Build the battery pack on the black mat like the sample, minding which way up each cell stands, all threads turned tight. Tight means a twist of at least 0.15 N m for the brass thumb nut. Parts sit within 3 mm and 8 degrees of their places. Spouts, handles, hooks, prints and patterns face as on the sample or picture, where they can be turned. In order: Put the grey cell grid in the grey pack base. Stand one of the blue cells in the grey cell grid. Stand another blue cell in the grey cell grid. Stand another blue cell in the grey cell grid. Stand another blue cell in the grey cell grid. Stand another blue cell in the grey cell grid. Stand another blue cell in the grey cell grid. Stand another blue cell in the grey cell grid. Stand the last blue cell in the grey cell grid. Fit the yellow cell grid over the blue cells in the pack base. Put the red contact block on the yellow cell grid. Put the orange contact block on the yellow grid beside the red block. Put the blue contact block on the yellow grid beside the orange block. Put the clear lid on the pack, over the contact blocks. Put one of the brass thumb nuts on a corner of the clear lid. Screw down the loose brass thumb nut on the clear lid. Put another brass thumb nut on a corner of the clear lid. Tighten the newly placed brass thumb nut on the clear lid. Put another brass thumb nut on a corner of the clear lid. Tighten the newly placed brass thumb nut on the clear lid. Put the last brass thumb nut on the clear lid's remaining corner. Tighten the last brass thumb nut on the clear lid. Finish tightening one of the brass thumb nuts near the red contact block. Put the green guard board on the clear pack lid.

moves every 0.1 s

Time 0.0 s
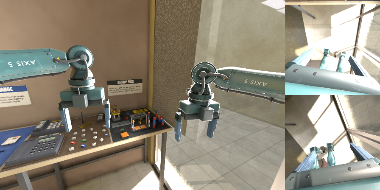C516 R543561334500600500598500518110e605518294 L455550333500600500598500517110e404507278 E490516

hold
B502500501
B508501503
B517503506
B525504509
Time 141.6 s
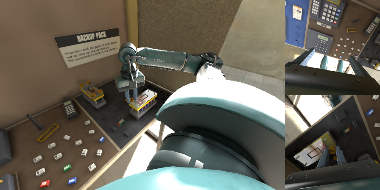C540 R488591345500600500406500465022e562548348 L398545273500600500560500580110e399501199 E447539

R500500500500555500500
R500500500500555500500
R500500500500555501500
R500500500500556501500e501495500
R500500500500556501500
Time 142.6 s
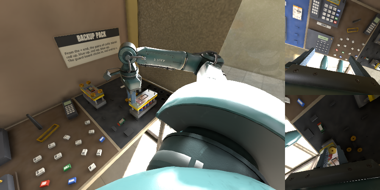C540 R488590345500600500453500588027e562547348 L398545273500600500560500580110e399501199 E447539

R500500500500475500500
R499500500500453500500
R500500500500443500500
R500500500500442500500
R500500500500442500500
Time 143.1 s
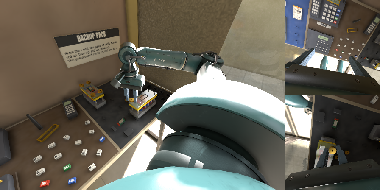C540 R488590345500600500401500516027e562548348 L398545273500600500560500580110e399501199 E447539

R500500500500442500500
R500500500501441500500
R500500500501441500500
R500501500500442500500
R500501500500442499500
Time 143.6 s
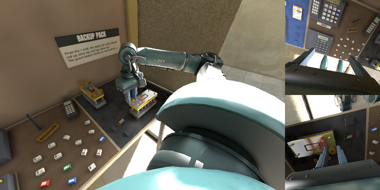C540 R488591345500600500443500418027e562548348 L398545273500600500560500580110e399501199 E447539

R500500500500442500500e500497500
R500499500500442500500
R500499500500441500500
R500500500500441500500
R500501500500442500500
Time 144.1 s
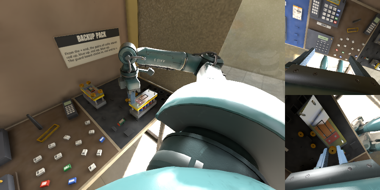C539 R487588345500600500548500412027e561545347 L396542273500600500561500579110e396499199 E447539

R500500500501442500500
R500500500501442500500
R500500500500446499485
R500500500500466499500
R500500500500488500500
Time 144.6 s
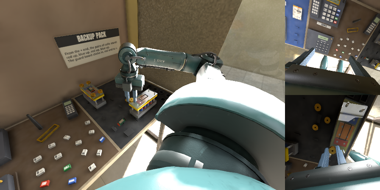C540 R488591345500600500598500478022e562549348 L398545273500600500560500580110e398501199 E447539

hold
hold
hold
R500500500500525500500
R500500500500550500500
R500500500500558501500
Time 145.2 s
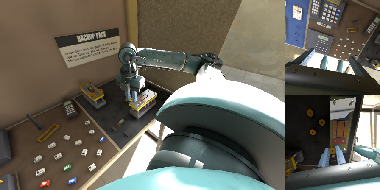C540 R488591345500600500584500445021e562549348 L398545273500600500560500580110e399501199 E447539

R500500500500558501500e501495500
R500500500500558501500
R500500500500558501500
R500500500500558500500
R500500500500559500500
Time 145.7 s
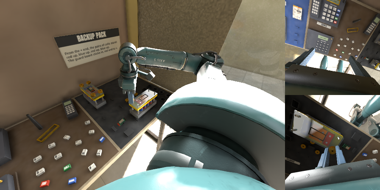C539 R487588345500600500487500401021e561545347 L396542273500600500561500579110e396499199 E447539

R500500500500559501500
R500500500500558501500
R500500500500558500500
R500500500499558500500
R500500500500559501500
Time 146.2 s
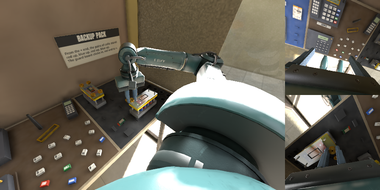C540 R488591345500600500410500457021e562548348 L398545273500600500560500580110e399501199 E447539

R500500500500559501500
R500500500499558501500
R500500500499558501500
R500500500500559501500
R500500500500555500500e501498500
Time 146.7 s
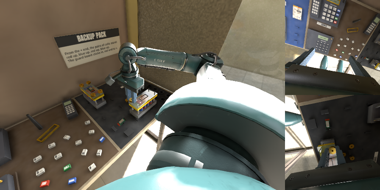C540 R488591345500600500429500571021e562548348 L398545273500600500560500580110e399501199 E447539

R500500500500533500500
R500500500500511500500
hold
hold
R500500500500500500510
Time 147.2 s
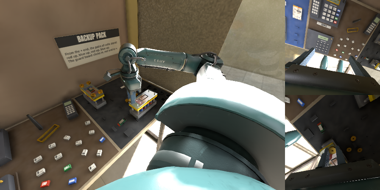C540 R488591345500600500453500588021e562548348 L398545273500600500560500580110e398501199 E447539

R500500500500500500506
hold
hold
R500499500
R500492500
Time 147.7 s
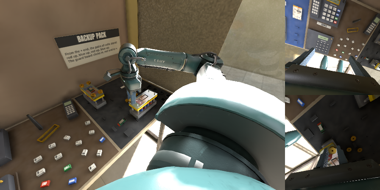C540 R488591345500600500453500589027e562548348 L398545273500600500560500580110e398501199 E447539

R500485500500498500500
R501486503500489500500
R502491507500478500500
R503496511500467500500
R503499514500458500507
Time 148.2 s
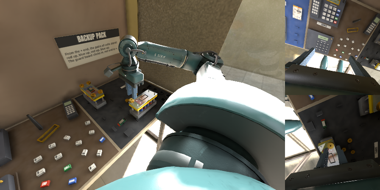C540 R489585348500600500428500569027e562548348 L398545273500600500560500580110e398501199 E447539

R503500515500455500500
R503500515500454500500
R504500514501454500500
R504500514501454500500
R504500514500454500500
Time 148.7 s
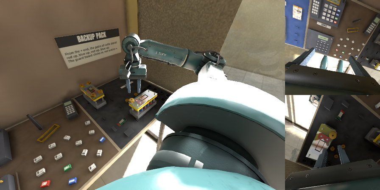C540 R491585356500600500401500489034e564547347 L398545273500600500560500580110e398501199 E447539

R503501514500454500500
R503508515501454500500
R504518515501454500500
R504533515500455500500
R503543514500457500500
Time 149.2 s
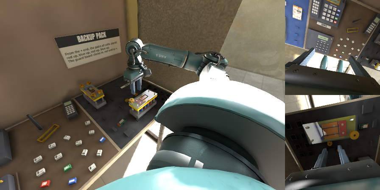C540 R493591364500600500437500422034e565548347 L398545273500600500560500580110e398501199 E447539

R502537510501466500500
R502524507501477500500
R501511504500489500500
R500503501500497500500
hold
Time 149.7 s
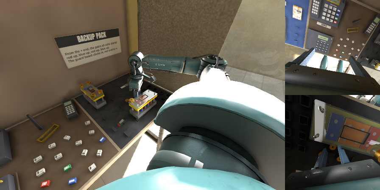C540 R494606368500600500478500402034e566550346 L398545273500600500560500580110e398501199 E447539

hold
hold
R499507499
R499513499
R499515499
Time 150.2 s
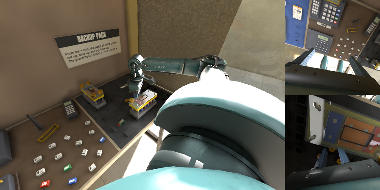C540 R493609368500600500478500402034e566550346 L398545273500600500560500580110e398501199 E447539

R500512500
R500507500
R500502500500500500479
hold
hold
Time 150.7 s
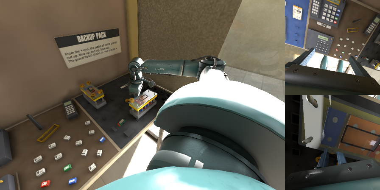C540 R493612368500600500478500402023e565551346 L398545273500600500560500580110e398501199 E447539

hold
R500498500
R500491500
R500481500500499500500
R503466499500492500500
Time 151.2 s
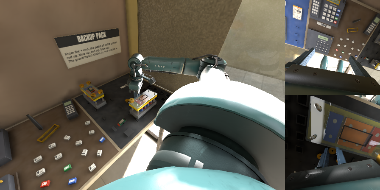C539 R492603367500600500480500402023e564548345 L396543273500600500561500579110e396499199 E447539

R506453498500482500500
R510451497500470500500
R513458496500460500500
R514474496500455500500
R514490496500454499500
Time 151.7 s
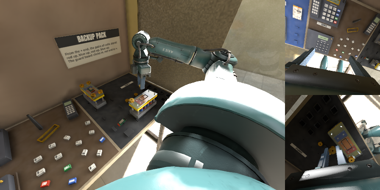C540 R499585366499600500539501408023e570545344 L398545273500600500560500580110e398501199 E447539

R514498496500454499500
R514500497500453500500
R514500496500454500500
R513500496500454500500e512495492
R514500496500454500500e512496492
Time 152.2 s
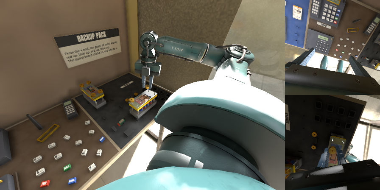C540 R508584364500600500598500480023e577540339 L398545273500600500560500580110e398501199 E447539

R514500496500454500500e512495491
R514500496500454500500e512494490
R514501496500454499500e512495490
R513501496500456499500
R512500497500461500500
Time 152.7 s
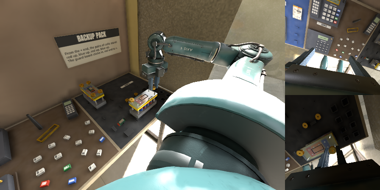C539 R514582361500600500580500560023e582535332 L396542273500600500561500579110e396499199 E447539

R508504498500475500500
R503508499500489500500
R501506500500496500500
hold
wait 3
R499501500
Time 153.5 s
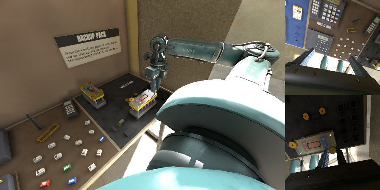C539 R515584360500600500568500573023e584533330 L396542273500600500561500579110e396499199 E447539

R499504500
R500505501
R500505501
R500506500
R500506500
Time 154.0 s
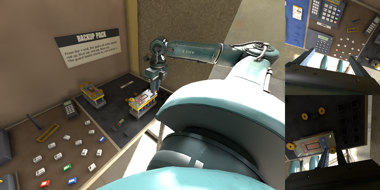C540 R517589361500600500568500573023e586536332 L398545273500600500560500580110e398501199 E447539

R500505500
R499502500501500500500
R499502500
hold
R500500500
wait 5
